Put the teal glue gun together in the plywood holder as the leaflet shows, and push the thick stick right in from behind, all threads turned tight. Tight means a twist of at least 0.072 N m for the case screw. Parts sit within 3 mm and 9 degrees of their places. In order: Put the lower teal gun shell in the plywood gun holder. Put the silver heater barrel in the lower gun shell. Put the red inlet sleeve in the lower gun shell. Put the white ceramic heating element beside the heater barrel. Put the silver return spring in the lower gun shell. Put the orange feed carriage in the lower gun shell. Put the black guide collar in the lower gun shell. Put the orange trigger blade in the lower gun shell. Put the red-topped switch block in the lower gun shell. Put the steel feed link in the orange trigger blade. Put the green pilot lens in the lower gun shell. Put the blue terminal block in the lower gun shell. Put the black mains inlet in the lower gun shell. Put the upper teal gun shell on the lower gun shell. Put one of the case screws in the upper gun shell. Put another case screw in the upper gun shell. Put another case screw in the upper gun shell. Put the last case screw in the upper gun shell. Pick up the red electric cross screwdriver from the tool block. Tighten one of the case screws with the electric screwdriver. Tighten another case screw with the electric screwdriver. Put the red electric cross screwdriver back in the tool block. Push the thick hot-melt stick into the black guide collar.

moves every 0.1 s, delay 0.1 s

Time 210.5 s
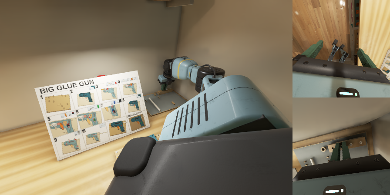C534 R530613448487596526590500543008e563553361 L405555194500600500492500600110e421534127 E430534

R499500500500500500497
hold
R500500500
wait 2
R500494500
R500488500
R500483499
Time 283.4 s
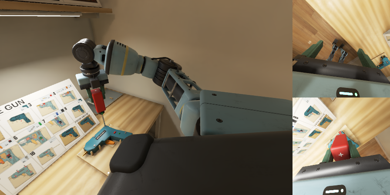C534 R445579366496600507584500554042e521547366 L401555196500600500491500600110e418536129 E430534

hold
hold
R500503500
R500506500
R500508500
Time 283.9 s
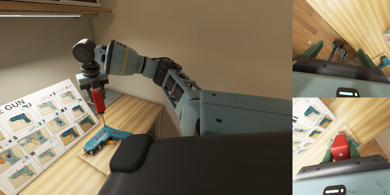C533 R445579366496600507584500554042e521547366 L401555196500600500491500600110e418536129 E430534

R500510501500501499500
R500511501
hold
R500512501
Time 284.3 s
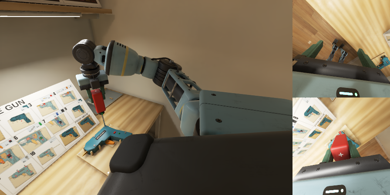C533 R445579366496600507584500554042e521547366 L401556196500600501491500600110e418536130 E430534

hold
R500512501499501500500
hold
hold
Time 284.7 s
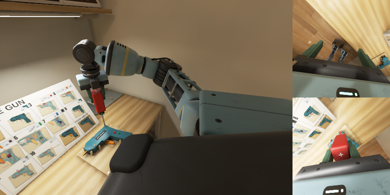C533 R445579366495600507585500553042e521548366 L401555196500600500491500600110e418536130 E430534

hold
hold
R500512501499501499500
hold
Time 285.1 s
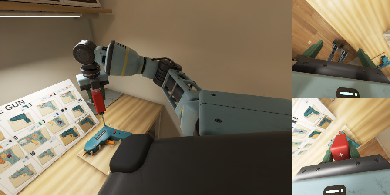C533 R445579366496600507585500552042e521548366 L401555196500600500491500600110e418536130 E430534

hold
R500512501
hold
R500512501499501499500
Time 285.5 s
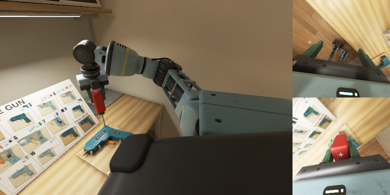C533 R445580366496600507585500552042e521548366 L401555196500600501491500600110e418536130 E430534

hold
hold
R500512501
hold
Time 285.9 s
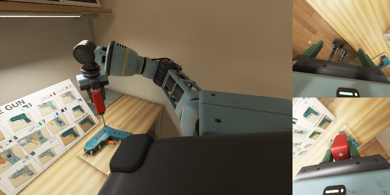C533 R445580366496600507586500551042e521548366 L401555196500600500491500600110e418536130 E430534

R500512501500501499500
hold
R500513501
hold
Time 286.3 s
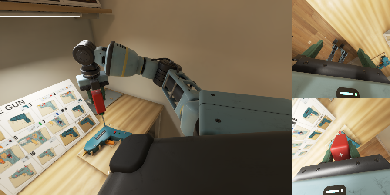C533 R445580366496600508586500551042e521548366 L401555196500600501491500600110e418536130 E430534

R500512501499501500500
R499500501500500500500
hold
hold
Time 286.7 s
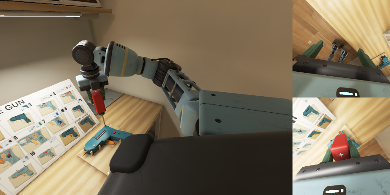C534 R445580365497600507584499554042e521548365 L401555196500600500491500600110e419535129 E430534

hold
hold
R500499501500497501500
R500497501500492501500
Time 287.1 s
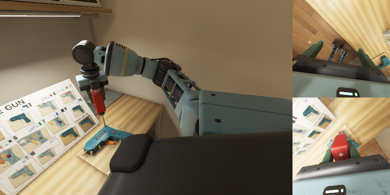C534 R445580366496600507583499555042e521548366 L401555196500600500491500600110e419535129 E430534

R501491502500493501500
R503485504501497500500
R512488512500500500500
R521494523500502500500
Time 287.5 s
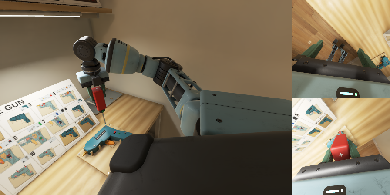C534 R448576368495600507580500560042e523547366 L401555196500600500491500600110e419535129 E430534

R532497536499503500500
R540497545499503500500
R544498549499503501500
R544500550499503501500
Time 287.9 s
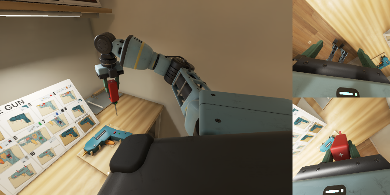C534 R464575387495600505583501556042e537547367 L401555196500600500491500600110e419536129 E430534

R543502548
R541502546
R536502539501500499500
R529502531
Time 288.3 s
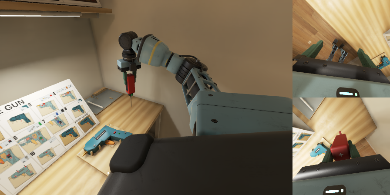C534 R482576407495600504583502555042e546546366 L401555196500600500491500600110e418536129 E430534

R519501522
R512500514
R506500507
hold
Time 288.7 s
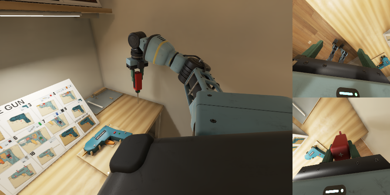C534 R488577414495600505583502555042e548546366 L401555196500600500491500600110e419536129 E430534

hold
hold
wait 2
B500497504
B500492511
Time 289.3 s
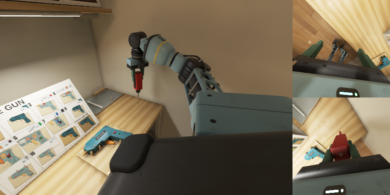C534 R488577414495600505583501555042e547546366 L401555196500600500491500600110e419536129 E430534

B501487519
B501482526
B501477532
B502473538
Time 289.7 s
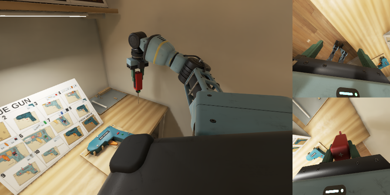C534 R488577414495600505583501555042e546546367 L401555196500600500491500600110e420536129 E430534

B502470542
B502468546
B503466549
B503465551
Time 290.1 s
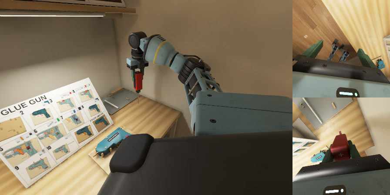C534 R488577414495600505583501555042e545546368 L401555196500600500491500600110e421536129 E430534

B503464550
B503465549
B502467547
B502469544
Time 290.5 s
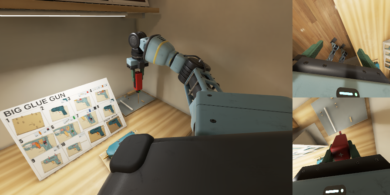C534 R488577414495600505583501555042e545546367 L401555196500600500491500600110e421536129 E430534

B502472540
B502476534
B501481528
B501486521
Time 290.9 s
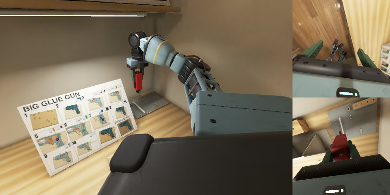C534 R488577414495600505583501555042e546546366 L401555195500600500491500600110e420536128 E430534

B500491514
B500496506
hold
hold
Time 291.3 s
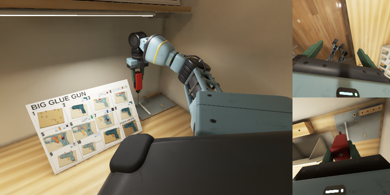C534 R488577414495600505583501555042e548546365 L401555196500600500491500600110e418536129 E430534

hold
hold
R500499500
hold
